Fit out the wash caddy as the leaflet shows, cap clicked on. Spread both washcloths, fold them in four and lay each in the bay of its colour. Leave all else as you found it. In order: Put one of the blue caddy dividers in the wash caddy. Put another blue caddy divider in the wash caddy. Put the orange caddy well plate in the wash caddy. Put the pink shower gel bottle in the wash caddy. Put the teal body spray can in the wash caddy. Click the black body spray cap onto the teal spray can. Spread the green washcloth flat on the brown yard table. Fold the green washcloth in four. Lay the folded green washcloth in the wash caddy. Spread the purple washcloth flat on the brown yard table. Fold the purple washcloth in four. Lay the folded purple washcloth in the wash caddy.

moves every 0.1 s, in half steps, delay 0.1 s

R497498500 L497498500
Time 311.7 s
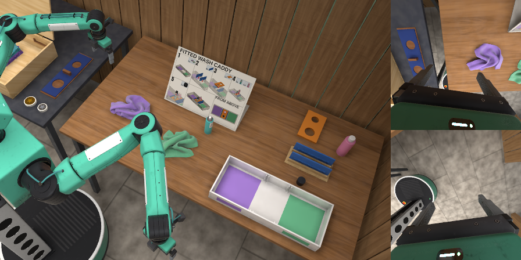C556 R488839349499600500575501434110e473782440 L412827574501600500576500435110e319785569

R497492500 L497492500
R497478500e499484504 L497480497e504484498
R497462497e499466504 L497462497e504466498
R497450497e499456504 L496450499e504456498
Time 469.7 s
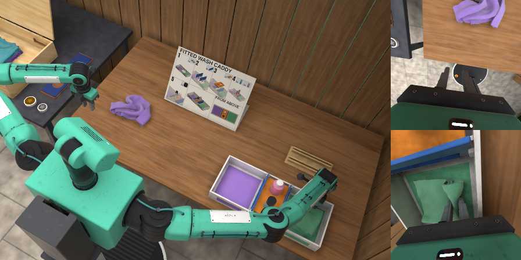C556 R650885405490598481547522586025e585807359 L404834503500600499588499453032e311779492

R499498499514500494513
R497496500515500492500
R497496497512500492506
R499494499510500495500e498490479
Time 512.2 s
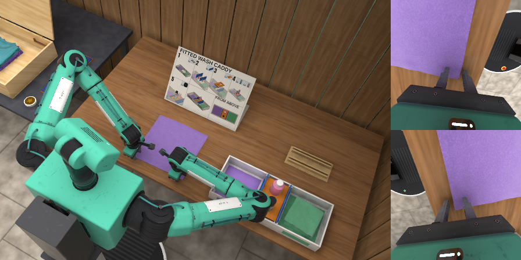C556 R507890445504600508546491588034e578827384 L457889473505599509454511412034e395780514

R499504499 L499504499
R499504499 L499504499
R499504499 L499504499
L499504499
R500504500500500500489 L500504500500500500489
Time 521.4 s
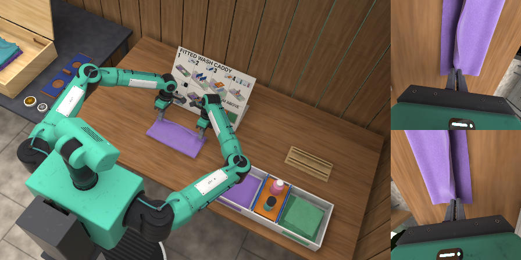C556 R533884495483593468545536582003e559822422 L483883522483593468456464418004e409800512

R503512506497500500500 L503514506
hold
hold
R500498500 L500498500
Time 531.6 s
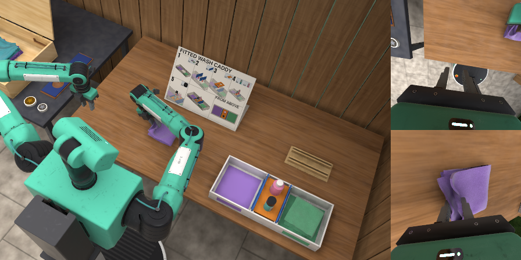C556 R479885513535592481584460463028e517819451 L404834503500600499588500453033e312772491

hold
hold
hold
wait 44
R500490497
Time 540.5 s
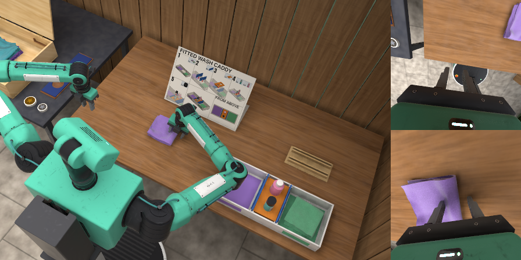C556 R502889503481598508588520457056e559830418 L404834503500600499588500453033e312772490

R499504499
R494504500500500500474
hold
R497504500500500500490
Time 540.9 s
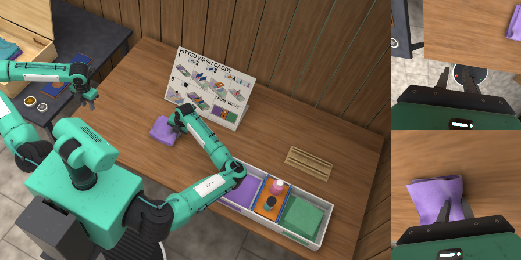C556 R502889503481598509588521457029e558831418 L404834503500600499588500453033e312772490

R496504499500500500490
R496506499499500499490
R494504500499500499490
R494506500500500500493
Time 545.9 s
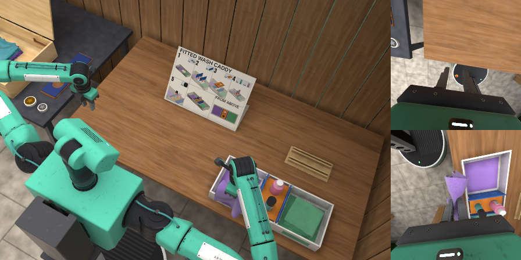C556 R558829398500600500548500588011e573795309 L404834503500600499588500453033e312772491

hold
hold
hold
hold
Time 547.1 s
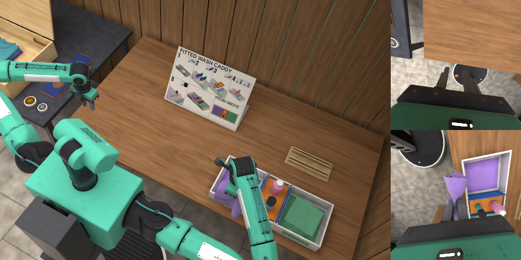C556 R558829398500600500548500588011e573795309 L404834503500600500588500453033e312772491

hold
hold
hold
hold
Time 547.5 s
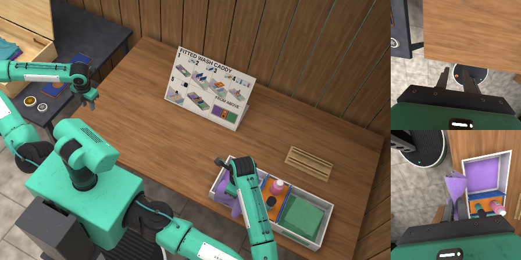C556 R558829398500600500548500588011e573795309 L404834503500600500588500453033e312772491

R499514499
R499536499
R499564499
R499582501
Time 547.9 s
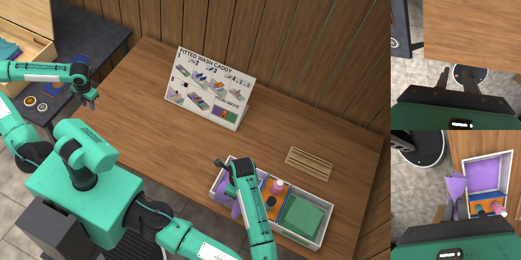C556 R558832398500600500547500588011e572795308 L404834503500600500588500453033e312772491

R505586513496498502500
R512576525493498504500
R524560547488500508500
R532540563483500509500
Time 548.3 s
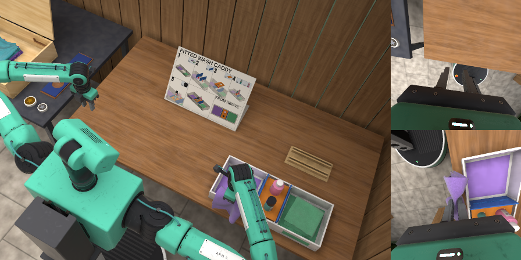C556 R559849401498600497547503588011e574796311 L404834503500600500588500453033e312772490

R538532574481498509500e544532614
R541532579481498509500e537526616
R541536582482500508500e528530616
R541544582483500506500e520536614
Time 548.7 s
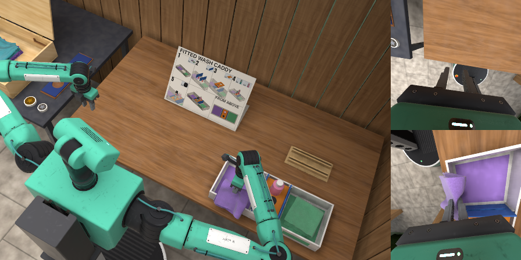C556 R567858415491598484546518587011e582802332 L404834503500600500588500453033e312772491

R539548575487500505500e511534603
R536550567492500503500e505528586
R529550554496500502500
R523550543
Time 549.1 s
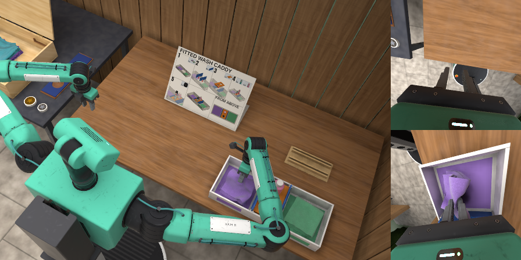C556 R576868432486596475545529584011e585809353 L404834503500600500588500453033e312772490

R518550533503500497500
R515548528506500497500
R509542519506500497500
R508534512507500496510
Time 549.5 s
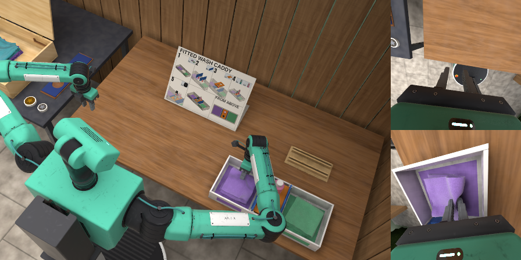C556 R580879440487596475545528585011e584814361 L404834503500600500588500453033e312772490

R503524508510500495500
R503514506512500492506
R501504501515500492500
R500500500515500492514
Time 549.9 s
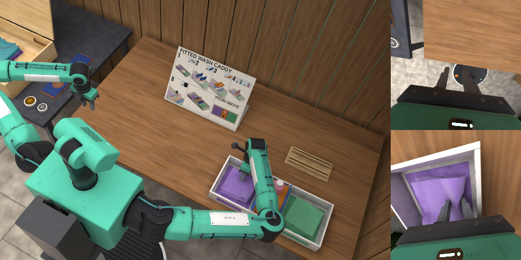C556 R582885442490598481546521586027e584816361 L404834503500600500588500453033e312772490

R499496499514500494500
R499494499511500494505
R499494499510500495500
R499496499507500496500
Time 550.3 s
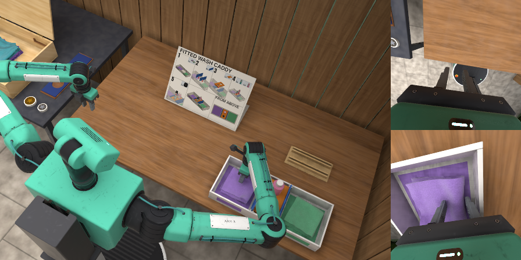C556 R582885442495599491547510588046e584815356 L404834503500600500588500453033e312772490

hold
hold
hold
hold
hold
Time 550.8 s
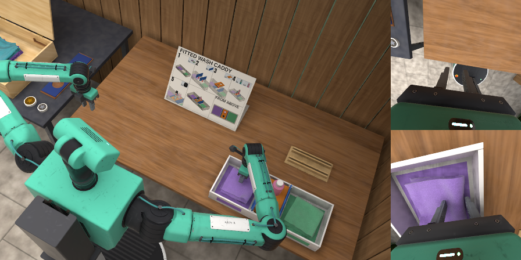C556 R582885442497600494547507588046e584814354 L404834503500600500588500453033e312772490

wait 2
R497482500
R499460501500500500506
R500430500
R500408497501500499508e504468496
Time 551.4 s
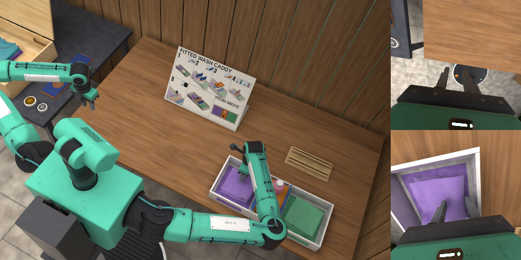C556 R582879443497600494547507588052e584813354 L404834503500600500588500453033e312772490

R497392492503500500500
R491394483504500498500
R485398472506500497500
R482408467507500496500
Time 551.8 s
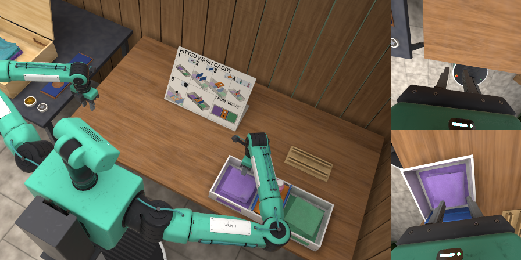C556 R581858440498600496547504588054e585807351 L404834503500600500588500453033e312772490

R485428472506500497500
R489454482
R493476490
R497492497500500500500 L500500500
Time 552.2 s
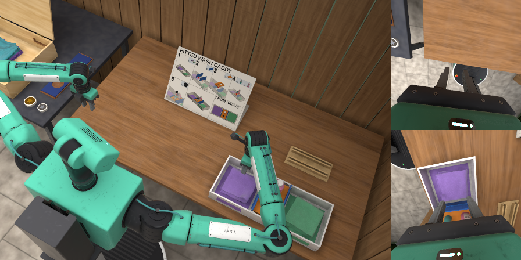C556 R578845435500600500547500588054e585803344 L404834503500600500588500453033e312772490

hold
hold
R491492481500500500505
R479484461500500500518
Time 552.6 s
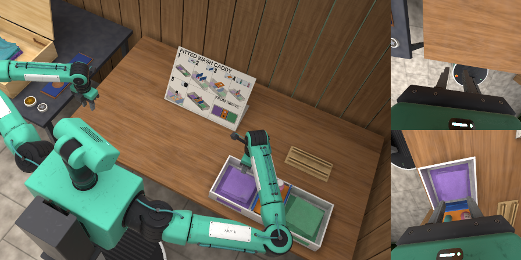C556 R578845435500600500547500588054e585802344 L404834503500600500588500453033e312772491

R465472435
R454464414500500500513
R447460401
R448460406500500500505
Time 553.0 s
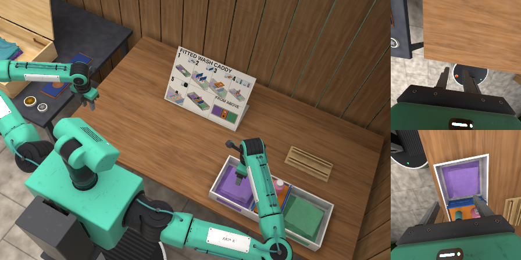C556 R570839421501600500547500588085e583800333 L404834503500600500588500453033e312772491

R458468425
R473480450
R486492476
R494496492
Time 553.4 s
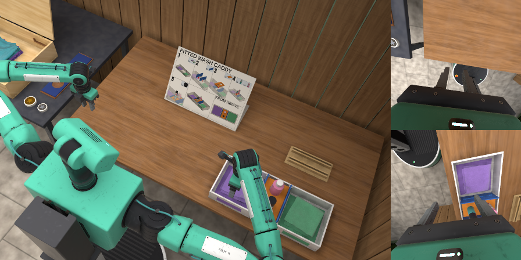C556 R562833407501600500547499588090e578797318 L404834503500600500588500453033e312772491

hold
hold
hold
hold
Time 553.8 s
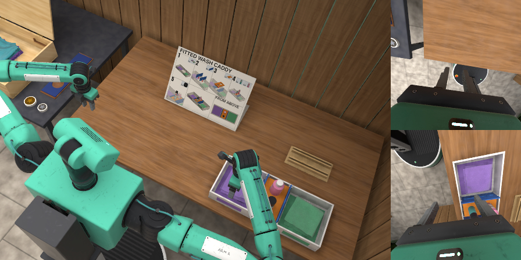C556 R562833407501600500547500588090e577796317 L404834503500600500588500453033e312772491

hold
hold
hold
hold
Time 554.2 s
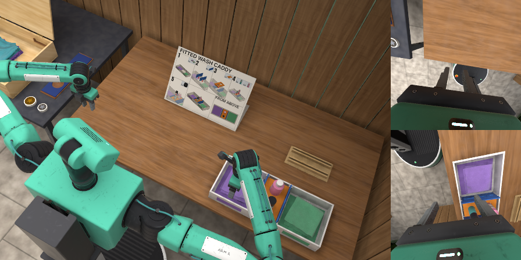C556 R562833407501600500547500588090e577796318 L404834503500600500588500453033e312772491

hold
hold
hold
hold
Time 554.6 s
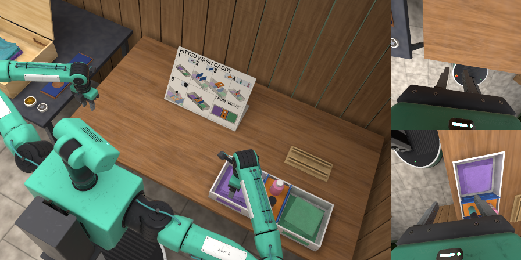C556 R562833407501600500547500588090e577796318 L404834503500600500588500453033e312772491

done
